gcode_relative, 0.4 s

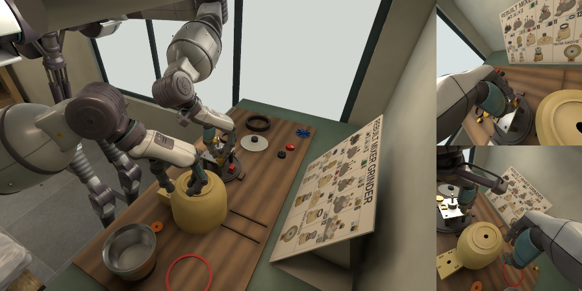R 745 -216 197, 0 0 -100, 86 51 1, 27, tips 22 34 153, 33 82 155, 9 82 155. L 724 6 132, 1 -1 -100, -66 -75 0, 5, tips 22 -45 153, 34 -71 155, 9 -71 154. Base. Camera 1026 -508 629, -40 67 -62, 87 50 -2

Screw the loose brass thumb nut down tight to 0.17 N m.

T1 G91 G1 X0.0 Y0.0 Z0.0 A0.0 B0.0 C0.0 S27.8
T2 G91 G1 X0.1 Y0.3 Z-9.7 A-0.1 B-0.1 C6.8 S5.5
